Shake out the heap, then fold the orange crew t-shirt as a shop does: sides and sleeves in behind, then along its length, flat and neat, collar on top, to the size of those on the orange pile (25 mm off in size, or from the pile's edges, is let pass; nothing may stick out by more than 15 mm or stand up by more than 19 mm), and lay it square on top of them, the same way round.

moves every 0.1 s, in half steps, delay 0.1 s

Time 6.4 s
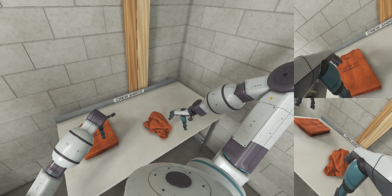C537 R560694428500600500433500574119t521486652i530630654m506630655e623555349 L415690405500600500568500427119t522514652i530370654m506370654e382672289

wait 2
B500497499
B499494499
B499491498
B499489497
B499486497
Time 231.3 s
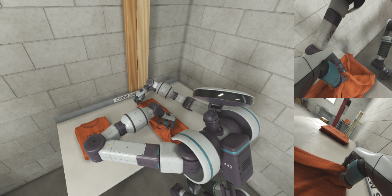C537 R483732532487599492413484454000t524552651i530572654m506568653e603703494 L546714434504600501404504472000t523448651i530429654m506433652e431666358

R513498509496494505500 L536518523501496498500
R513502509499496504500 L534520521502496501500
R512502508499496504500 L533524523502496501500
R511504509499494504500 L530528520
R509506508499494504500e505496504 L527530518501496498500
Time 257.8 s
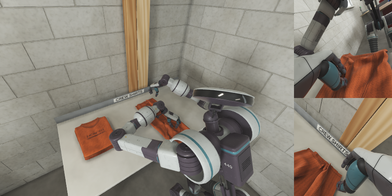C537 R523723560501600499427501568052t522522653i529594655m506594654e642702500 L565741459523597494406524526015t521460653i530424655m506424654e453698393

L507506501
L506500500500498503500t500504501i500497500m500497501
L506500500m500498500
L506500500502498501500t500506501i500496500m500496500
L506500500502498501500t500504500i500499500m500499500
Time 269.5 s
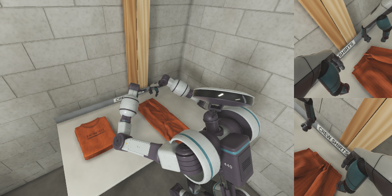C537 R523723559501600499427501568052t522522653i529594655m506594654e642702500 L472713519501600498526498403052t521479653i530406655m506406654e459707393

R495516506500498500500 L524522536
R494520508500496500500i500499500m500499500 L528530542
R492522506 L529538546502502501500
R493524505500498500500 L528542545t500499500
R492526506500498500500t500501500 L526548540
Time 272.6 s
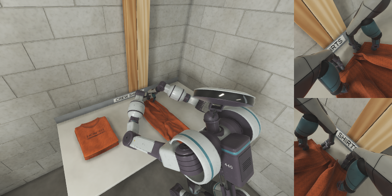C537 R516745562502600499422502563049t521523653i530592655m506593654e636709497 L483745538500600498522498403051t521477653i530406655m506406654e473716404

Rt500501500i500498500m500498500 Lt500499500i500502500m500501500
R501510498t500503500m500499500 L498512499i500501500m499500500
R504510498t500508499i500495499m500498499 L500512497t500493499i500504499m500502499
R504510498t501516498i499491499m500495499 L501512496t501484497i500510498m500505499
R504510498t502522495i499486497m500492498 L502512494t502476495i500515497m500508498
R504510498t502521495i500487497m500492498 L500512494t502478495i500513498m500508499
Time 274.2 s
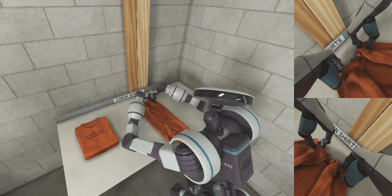C537 R519746559501600499422501563004t523550650i530574653m506574653e640711496 L484745535500600499522499403003t523449649i529427653m506424652e472718401

R507506498t501512496m500495499 L499508492t501489497
R505506497t501513496i499487496 L499508492t501488496i500512496m501505498
R505506497t500513495m500495499 L501508493m501506499
R507506498t500514495i499486496 L501510493t500488496i499513496
R507508498t501515494i499485495m500494498 L501510493m500506498
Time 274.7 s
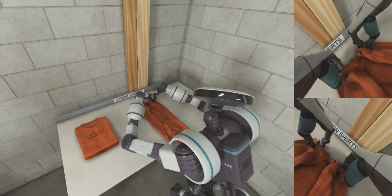C537 R520745558501600499422501563002t523550650i530573654m506572653e642711496 L485745533500600499522499403002t523448650i530427653m506425653e472719399

Lt500487496m500506498
Ri500485495 Lt501486495i499514495
Rt501516494 Lm500507498
Li500515495
Lt501486494
Rm501494498 Lt501485494
Lm501507497
Ri499485495 L498510499
Li499515495
Rt500517494
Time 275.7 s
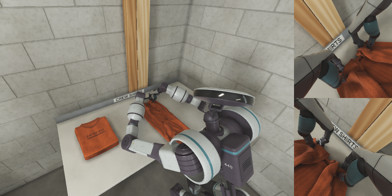C537 R521745558501600499422501563002t523549651i530572654m506571654e643711495 L485745533500600499522499403001t524449651i530427654m506427654e471719399

Ri499484494
Lm500507497
Rt501518493m500494497
hold
R503504503 L498508499
R503494500 L498498499
R503482500503500500500 L500484497500500503500
R503466497 L501468496t501484494i499515494
R505454494503500503500 L502456494503500503500
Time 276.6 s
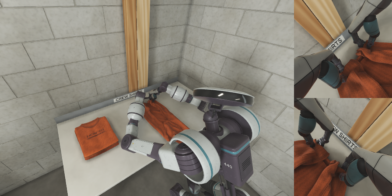C537 R521743558501600500422501563001t523550651i529572654m506571653e643711496 L485743532499600499522499403000t523449651i530428654m506428653e471719399

R509448489505500504500 L505448491506500502500t501483494m500506498
R510448488506500505500 L509448487507500504500
R511448483507500504500e525484508 L510448482506500505500i500516494
R514450480506500502500 L512450479505500504500t501483493m501507497
R517450480506500502500 L514452478505500504500t501482493e484488491
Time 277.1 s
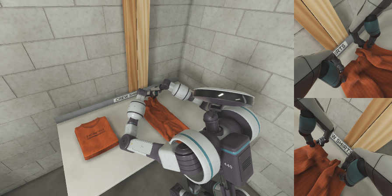C537 R523730554498600505423495563001t523550651i529572654m506571653e647708497 L486729529496600505522505403000t523449651i529428654m505429654e468717398

R517452480506500505500 L514452478506500505500
R518456479508500506500 L515454476508500506500
R518458476508500506500 L516458475509500505500i500517494
R519456474508500506500 L519458474507500504500
R522458471509500505500 L519460471506500505500m500507497
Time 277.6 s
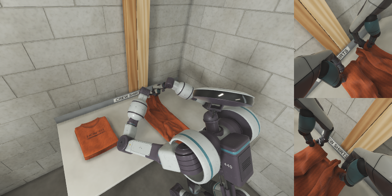C537 R527717549493599512423487562001t523550651i529573654m506571653e654706497 L490717523492599512522514403000t523449652i530429655m506429654e465715394

R523460470507500504500 L520460470508500506500t501481492
R524462468507500504500 L523462467508500506500
R526462467508500506500 L524462465508500506500
R526464467508500506500 L524466465508500506500
R524468468507500504500 L523470467507500504500
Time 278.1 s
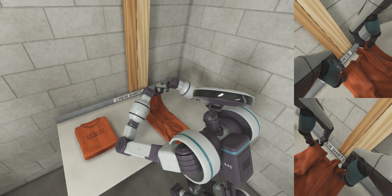C537 R533707541488597520424478561001t523550651i529573654m506571653e663705496 L496706515486597520521522405000t523449652i531429655m506431653e463715391

R522472468507500504500e530490499 L520472470507500504500e489496488
R519480474505500504500 L516478475505500504500
R514486483503500503500 L514484480
R506494492
R503498500 L501500498500500500500
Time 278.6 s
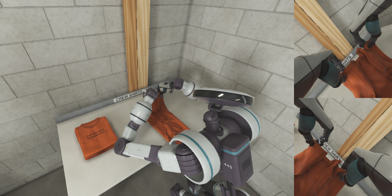C537 R537701534485595526425472560001t523550651i529573654m506571653e669703495 L500700509484596525520528406000t523449651i531429655m506431653e461715388

hold
hold
R500500500
hold
hold
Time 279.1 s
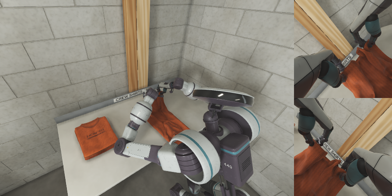C537 R537701534485596525425472560001t523550651i529573654m506571653e670703495 L500700509484596525520528406000t523449651i531429655m506431653e461715388

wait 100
B495500500
B485500500
B472499500
B460498500
B450498499
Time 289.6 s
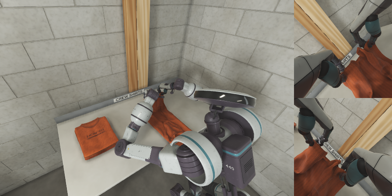C537 R540702531486596525425473560001t523550651i529573654m506571653e673703491 L503702505484596524520527406000t523449651i531429655m506431653e464715384

B443498499
B437498499
B433498500
B432498500
B433498500
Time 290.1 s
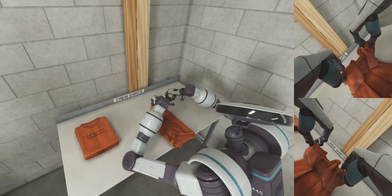C537 R558701505485596525425473560001t523550651i529573654m506571653e690703465 L520701480484596525520527406000t523449651i531429655m506431653e481715359

B436498499
B441498499
B448499499
B457499500
B468499500
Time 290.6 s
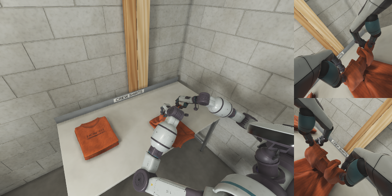C537 R576700478485596526425472560001t523550651i529573654m506571653e708703438 L539700452484595525520528406000t523449651i531429655m506431653e499715332

B480499500
B491500500
hold
hold
hold
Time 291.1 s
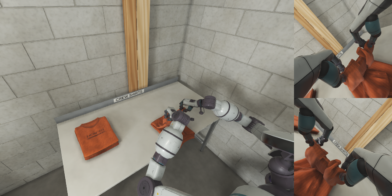C537 R582701470485596525425472560001t523550651i529573654m506571653e713703430 L544700444484595525520528406000t523449651i531429655m506431653e504715324

hold
hold
hold
hold
hold
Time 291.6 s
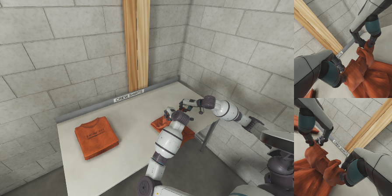C537 R581701470485596525425472560001t523550651i529573654m506571653e713703430 L544700444484596525520528406000t523449651i531429655m506431653e504715324

hold
hold
hold
hold
hold
R500500500 L500500500
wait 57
R505506494503500503500 L504506493503500503500
R512512486506500505500 L510514485507500504500
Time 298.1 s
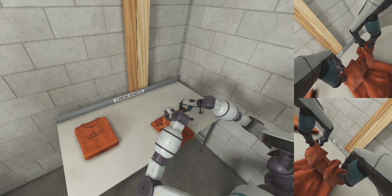C537 R581701470485596525425473560001t523550651i529573654m506571653e713703430 L544701445484596525520528406000t523449651i531429655m506431653e504715324

R518520479510500506500 L517520477510500506500
R522524474513500509500 L519522471513500509500
R523530473515500510500 L520530470515500510500
R523532470517498511500 L522534468515498510500
R525534471517498511500 L522538471515498510500
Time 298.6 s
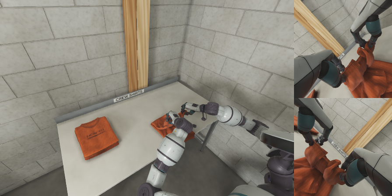C537 R585706465479592534427462557001t523550651i529573654m506571653e723708424 L548706439479591534518538409000t523449651i531429655m506431653e504722316

R523536473515500510500 L520538473517500511500
R522538474515500510500 L520538473517500511500e506530450
R522540474518500510500e549522458 L519538471515500510500
R524540475518500510500 L519540474515500510500
R522540477515500510500 L521542476515500510500
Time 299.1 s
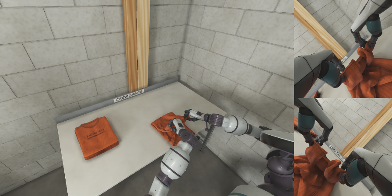C537 R590715458471583547431448550001t523550651i529573655m506571653e736714413 L553715432471583547514552416000t523449651i531429655m506431653e506731303

R521544478515500510500 L518544476515500510500
R520544480517500511500 L517544477517500511500
R517546480517500511500 L515546479517498511500e520530449
R516546482516500509500 L513546482515498510500
R512544486515502507500 L512544486515500510500
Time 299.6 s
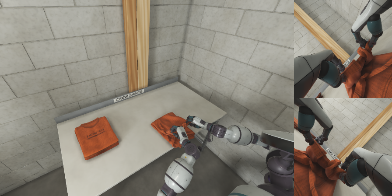C537 R595725452464573558436435541001t523550651i529573655m506571653e745723399 L557725426463573558509565425000t523449651i531429655m506431653e511740289

R509540489513502509500e514536446 L509540489512500510500
R506534492510500506500e510530454 L505534491509500508500
R507526495509500505500e507524464 L502526494508500506500
R504516498e502518479 L501516496
hold
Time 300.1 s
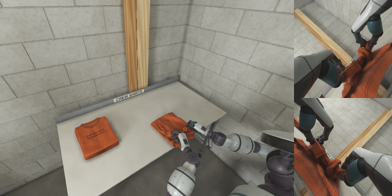C537 R597734450460564566440427534001t523550651i529573655m506571653e748731387 L559734424459564565504573432000t523449651i531429655m506431653e515745280

hold
hold
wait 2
R501504498 L498504499
R501510498 L498508499
R501512498 L500512497
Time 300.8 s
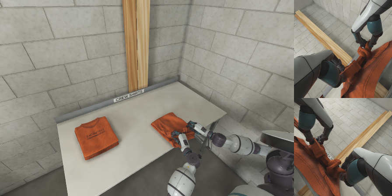C537 R597735450459563566441426533001t523550651i529573655m506571653e748732385 L560735423458563566503573432000t523449651i531428655m506431653e515745279

R503512500 L500514497
R503512500 L498514496
R501512498 L497512497
L498508499
hold
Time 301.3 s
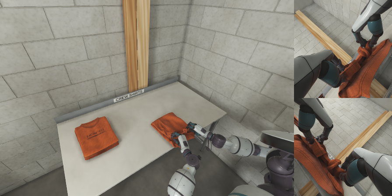C537 R598738449459563566441427533001t523550651i529573655m506571653e748734383 L560738423458563566503573432000t523449651i531428655m506431653e516746277

R502500501
hold
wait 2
R499498502 L499498502
R499496502t501515495i500484495m500495498 L499496502t501485494i499514494m500505498
R499496502t500510497i501488496m500496499 L497496503t500496498i499507497m500501499
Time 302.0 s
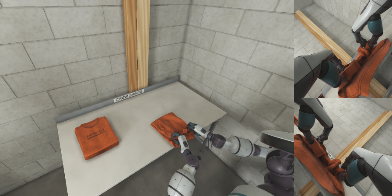C537 R598738449459563566441427533001t523550651i529573655m506571653e748734383 L560738423458563566503573432000t523449651i531428655m506431653e516746277

R497496500t499499500i501495498m500501500 L499496504t499505501i499501499m500497500
R496496502t498492502i500501500m500504501 L499496504t499510502i499497500m500494501
R496496502m500503501 Lt499509502i499498500m500496501
R497496500t498491501i500505500m500505500 L500496503t499508501i500494500m500495501
R497496500t499497501i500502500m500501500 L500496503t500503500i500498500m500499500
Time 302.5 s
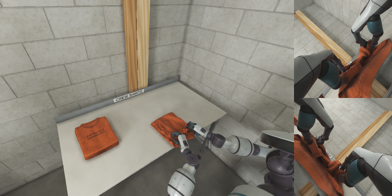C537 R597737450460563567441427533010t522543653i530574655m506574655e748734384 L559737424458563566503573432011t522457653i530426654m505426654e516746278

R497496500t500496500i500504500m500503500 L499496504t500504500i500496500m500496500
R496496502t500499500i500501500m500501500 L499498504t500501500i500499500m500498500
R496496502t500496500i500504500m500505500 L500496503t500504500i500496500m500495500e496494505
R497496503t500499500i500501500m500501500 L500496503t500502500i500498500m500498500e496494505
R499496502t500497500i500503500m500503500 L500496503t500505500i500495500m500496500e498498506
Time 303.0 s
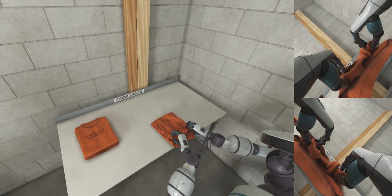C537 R596737450459563566441427533020t521538654i530578655m506578654e747734385 L559737425458563566503573432020t521462653i530422654m505421654e516746279

R499498502t500499500i500501500m500501500 L500498503t500502500i500498500m500499500e499500504
R497496500t500496500i500504500m500504500 L500496503t500504500i500496500m500496500
R496496502t500494500i500506500m500506500 L499496504t500504500i500496500m500495500
hold
hold
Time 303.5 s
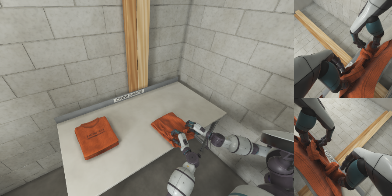C537 R596736450459563567441427533030t521533654i530583655m506583655e746734386 L559736425458563566503573432032t521468653i530416654m505416654e516745280

hold
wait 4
R500502500
Re501490496 L500502500e502490494
R500502500e501484490 Le505482491
Re500482484 Le508474488
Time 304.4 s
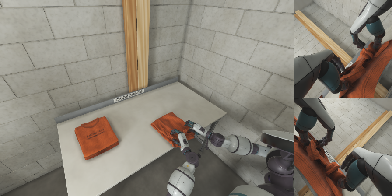C537 R595736451459563566441427534036t521530654i530586655m506586655e746733385 L559736426458563566503573432035t521470653i530414654m505413654e516745280

R501506498e500482479 L501506498e509472487
Re498478477 Le509466487
Re497476476 Le509464487
Re495476475 Le509462487
Re495476475 L500500500e509462489
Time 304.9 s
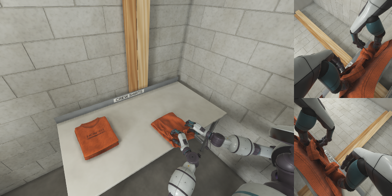C537 R596736451459563567441426533036t521530654i530586655m506586655e746728380 L559736425458563566503573432035t521470653i530414654m505413654e518737277

R500500500e494478476 Le509464489
Re494480479 L500500500e509468492
R498498499e495484485 L500498500e507474495
Re498488490 Le504480498
R500498500
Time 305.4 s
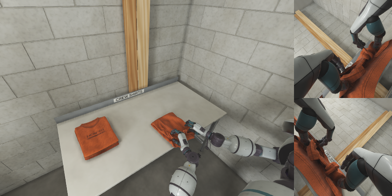C537 R596736451459563567441426533036t521530654i530586655m506586655e744723375 L559736425458563566503573432035t521470653i530414654m505413654e520728274

hold
hold
hold
hold
hold
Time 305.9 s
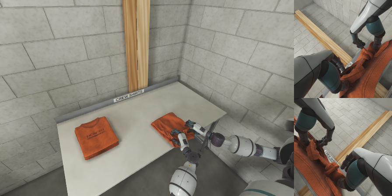C537 R596736451459563566441426533036t521530654i530586655m506586655e744722374 L559736425458563566503573432035t521470653i530414654m505413654e520727274

Rt501501500i500499500m500499500 Lm500501500
R499496502496500499500t501499500i500501500m500501500 L499496504498500496500t501503500i500497500m500498500
R496494502493500499500t500499500i500501500 L498494509494500492500t501502500i500498500m500499500
R496490502488500498500t500497500i500503500m500503500 L497490513489500488500t500505500i500496500m500496500
R496490502486500498500t500499500i500501500m500501500 L496490517489498485500t500502500i500499500m500498500
R495486503483500499500t500496500i500503500m500504500 L494488519487498484500t500504500i500496500m500496500
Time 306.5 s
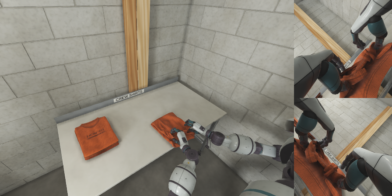C537 R595734451460567563440429538039t521528654i530588655m506588655e744720378 L559734427462569562508569428042t521473653i530411654m505411654e519726277

R495492503481500497500t500499500i500501500m500501500 L496492517484500481500t500501500i500498500m500499500e484482531
R497492503480500496500t500496500i500504500m500504500 L493490515483500483500t500504500i500495500m500496500e478476532
R497496503480498493500t500499500i500501500m501500500 L491494513483500483500t500502500i500499500m500499500
R499496504481498492500t500496500i500503500m500503500 L490498512482500484500t500505500i500496500m500496500
R498496506481500489500t500499500i500501500m500501500 L491498513480502486500t500502500i500499500m500499500
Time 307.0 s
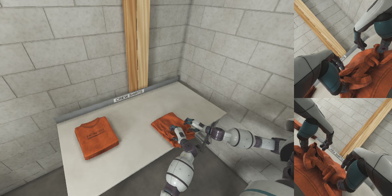C537 R594733451462578550438439549045t521525653i530591655m506591655e744712388 L558733431473582551518556419050t521477653i530407654m505407655e516722284

R498500506481500489500t500496500i500504500m500504500 L491500513480502486500t500504500i500496500m500496500
R496502505481498489500t500499500i500501500m500501500 L490498512480502486500t500501500i500499500m501498500
R498502506478498489500t500496500i500503500m500503500 L491500511480502486500t500504500i500496500m501496500
R498500506478498489500t500499500i500501500m500501500 L491500511480502486500t500501500i500499500m500499500e483474530
R498502506479498488500t500496500i500503500m500504500 L492504509479500485500t500504500i500496500m500496500e484476531
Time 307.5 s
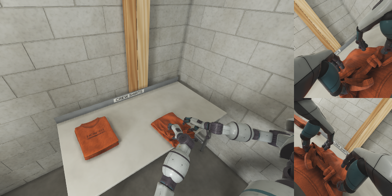C537 R594734452470589535433454558053t521521653i530595655m506595655e742704398 L556734434484592536522539411059t521482653i530402654m506402655e512717292

R499504504481500489500t500499500i500501500m500501500 L494502508480500486500t500501500i500499500m500499500e488478529
R499504504481500489500t501497500i500503500m500503500 L496502507480502486500t500504500i500496500m500496500e490480528
R499504504482498487500 L496502505480502486500t500507500i500493500m500494500
R500504500483500486500t500498500 L499504502479500488500t501510500i500490500m500490500
R502504494486500486500 L500506500478500492500i500493500
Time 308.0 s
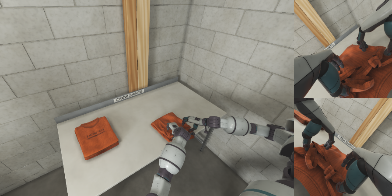C537 R594736452479596519428472564060t522518653i530598655m506599655e738697407 L555736434495598518525519405072t521488653i530395654m506396655e509711300

R505504488486500486500 L503504497477500493500m500496500
R509504487488500487500 L502504494478500495500t500501500i500501500m500500499
R510502485492500491500 L505500488487500497500t500499500i500501500m500501500
R511502483497500495500 L506500484t500498500i500502500m500502500
R511500483497500497500 L508500478498500499500t500496500i500502500m500501500
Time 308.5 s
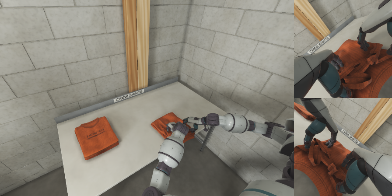C537 R596737448490599509427486566061t521517654i530598655m506599655e735695410 L556737432500600502526502403081t522493653i530391654m506391654e509708306

R511498483 L509498477t500493500i500505500m500502500
R513500482498500499500 L511498475t500490500i500506500m500503500
R514502480t500501500i500499500m500499500e513490500 L511500475i500506500m500504500
R513502482498500496500e513490500 L512498473m500504500e492498485
R513500482 L510498472i500502500m500503500
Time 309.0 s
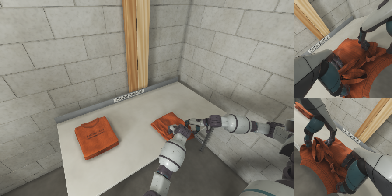C537 R600737444491599508426488567060t521518653i530598655m506598655e738694410 L558737426500600502526502403065t522483653i530399654m506395654e509709302

R513500482 L511498475t500501500
R514502480t500501500i500499500m500499500 L511502475500500500500t500503500i500499500
R513500482 L509500477502500501500t500504500i500498500
R513502482 L509500477502500501500t500502500i500499500m500502500
R513504482m500499500 L511500475502500501500
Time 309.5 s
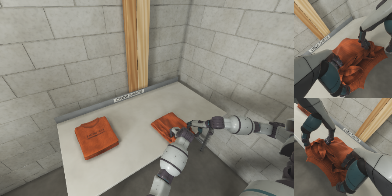C537 R603737439492599508426489567058t521519654i530597655m506597655e741692408 L561736419499600503526503403066t522485653i530398654m506398654e507710298

R513504482500500503500 L511502475t500499500i500502500
R513502482t500501500i500499500 L511502475503500500500t500498500i500501500
R514504483t500502500m500499500 L509500477t500494500i500503500m500501500
R513504482502500501500t500503500i500497500m500498500 L509500477504500501500t500498500m500503500
R511502483t500501500i500499500 L509502477506500502500t500497500i500503500m500502500
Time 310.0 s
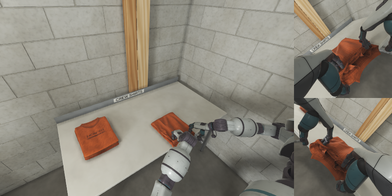C537 R606738434491599508426488567055t522520654i530596655m506596655e746692406 L563736413499600506526506404061t522481653i530400654m506400654e507711292

R511504483503500503500 L512506473506500502500t499500500i500501500e496504473
R511504483505500504500t500501500i500499500 L511506475509500502500t500499500i500501500
R510506482505500504500i500499500 L512508473510500503500t500495500i500503500m500502500
R511506483503500505500m500499500 L512508473510500503500t500498500m500503500
R510506485503500505500 L512506476510500503500t500498500i500502500m500501500
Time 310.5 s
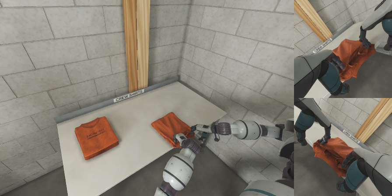C537 R609739429488599511427483566052t522522654i530594655m506595655e750692402 L566738406497599513526514404055t522478653i530403655m506402654e507713284

R511504483503500505500t500501500i500499500 L511508478510500503500t500495500i500504500m500502500
R510502485508500506500e522492487 L512506476513500503500t500501500i500501500m499500500
R511502483509500511500 L511504475516500506500t500498500i500503500m500502500
R513500482514500514500 L514500475520500507500t500502500i500501500m500502500
R514500480514500517500 L514500475522500505500t500501500i500502500
